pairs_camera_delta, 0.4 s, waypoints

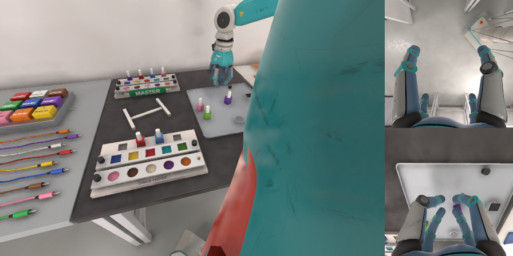R 109 -192 618, -1 71 71, 85 37 -36, 24, tips 0 -19 123, 18 0 123, 0 19 123, -19 0 123. L -458 125 -338, 0 71 71, 50 -61 61, 126, tips 0 73 123, 73 0 123, 0 -73 123, -73 0 123. Base. Head -60 45. Camera 376, 0 -71 -71

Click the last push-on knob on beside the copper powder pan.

R: position x=+68 y=-36 z=+61 rotation rx=+0.2 ry=+0.1 rz=-0.1 grip=+1 thumb thumb_x=+0 thumb_y=+0 thumb_z=+0 index index_x=+0 index_y=+0 index_z=-1 middle middle_x=+0 middle_y=+1 middle_z=+0 ring ring_x=+0 ring_y=+0 ring_z=+0 | L: position x=+0 y=+0 z=+0 | base forward=+0 left=+0 turn_left=+0.0
